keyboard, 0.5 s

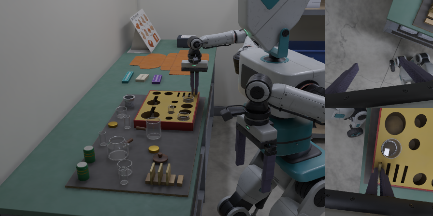R 142 734 1808, 0 100 0, -99 0 17, 7. L 231 613 886, 0 100 0, -31 0 95, 128. Base. Camera 802, -1 41 91, 100 3 0

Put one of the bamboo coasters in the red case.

R> r1 z15
